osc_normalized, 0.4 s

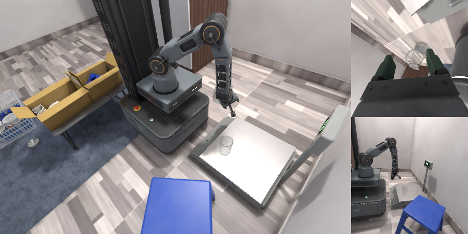R 372 251 263, -5 59 -81, -50 -72 -49, 73. Camera 742 -488 1044, -53 41 -74, 70 70 -11

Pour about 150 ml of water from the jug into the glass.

[-0.121, 0.463, 0.048, 0.092, 0.101, 0.422, -0.99]
